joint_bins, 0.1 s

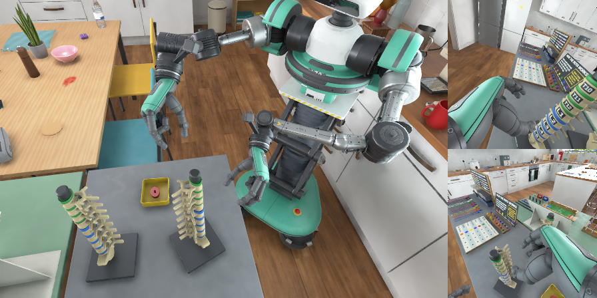R joints 85 33 -52 71 66 -67 54, 689 -131 1176, 13 57 -81, 98 -20 1, 26, tips 15 18 124, 15 75 126, 6 43 73, -10 41 65, -21 40 59. L joints 76 17 -85 91 9 -95 158, 621 14 1004, 76 -28 -59, -36 -93 -2, 58, tips 15 -10 125, 24 -83 126, 7 -83 125, -10 -41 66, -21 -40 59. Torso joints 285. Base. Camera 983 212 1621, -56 -38 -74, -59 80 4

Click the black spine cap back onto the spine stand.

128 129 129 129 129 127 128 69 128 128 128 128 128 128 128 128 128 128 128 128 128 128 128 128 128 128 128 128 128 128 155 128 128 128 128 128 128 128 128 128 128 128 128 128 129 129 128 128 128 128
